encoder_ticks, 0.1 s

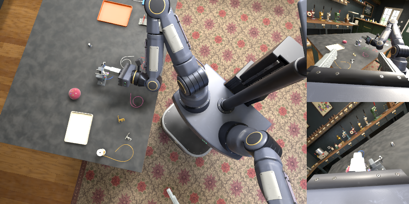R joints 103 38 74 150 9 -101 159, 301 -507 129, 50 -87 0, -75 -43 -50, 0. L joints 5 41 9 75 58 89 74, 509 22 235, -24 -97 -7, -96 23 13, 110. Torso joints 446. Camera 374 -132 960, -14 -14 -98, -72 69 1
3220,2478,2885,3753,2149,898,3862,0,2108,2519,2153,2905,2704,3056,2894,110,446

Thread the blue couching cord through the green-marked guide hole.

3221,2505,2886,3752,2133,889,3839,0,2108,2519,2153,2906,2704,3055,2892,110,447
